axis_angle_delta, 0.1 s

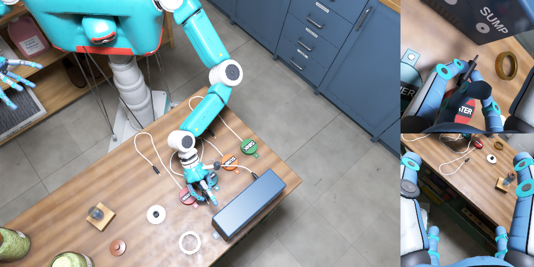R 387 -142 328, 24 81 -54, 78 -49 -39, 126, tips 0 -73 123, 72 0 123, 0 72 123, -72 0 123. L 612 421 63, 61 40 -68, 54 41 73, 66, tips 0 97 106, 6 0 124, 0 17 79, -13 0 125. Base. Camera 885 437 1086, -44 -4 -90, -8 100 -1

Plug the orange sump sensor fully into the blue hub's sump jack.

left position: 0.1 0.2 0.0; rotation: -0.09 0.19 0.98 2.6; gripper: 6.6; thumb: 0.0 0.1 0.0; index: -1.4 0.0 -0.9; middle: 0.0 0.0 0.0; ring: 1.5 0.0 -0.7
base: 0.0 0.0 0.0
